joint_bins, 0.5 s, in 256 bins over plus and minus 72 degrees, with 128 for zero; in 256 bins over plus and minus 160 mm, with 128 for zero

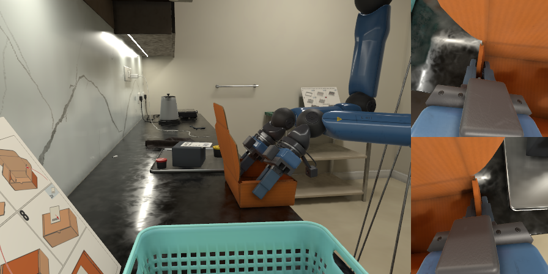R joints -12 -3 94 -13 -51 16, 556 -152 888, 66 -3 -75, -1 -100 4, 13. L joints -28 3 89 -31 -60 30, 557 70 904, 67 14 -73, -2 -98 -21, 18. Torso joints 788. Base. Camera 763 712 1167, -12 -98 -18, -99 12 -1

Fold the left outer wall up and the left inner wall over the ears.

128 128 128 128 128 128 10 129 127 128 131 130 128 25 128 128 128 128
